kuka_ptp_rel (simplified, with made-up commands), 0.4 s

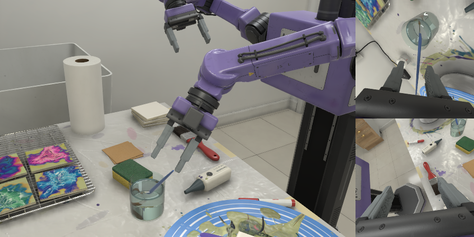R joints 151 76 47 116 123 85 -63, 411 -195 1046, 0 73 -68, 95 -20 -22, 94. L joints 123 23 46 82 72 57 -82, 703 179 919, 62 10 -78, -64 63 -43, 45. Torso joints 634. Camera 1002 696 1305, -47 -76 -44, -86 51 3

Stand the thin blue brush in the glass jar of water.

R: PTP_REL {A1 -0.13, A2 -0.19, A3 0.00, A4 -0.17, A5 0.12, A6 -0.06, A7 -0.09}
L: PTP_REL {A1 7.35, A2 1.22, A3 2.60, A4 0.44, A5 7.32, A6 9.71, A7 -10.60}
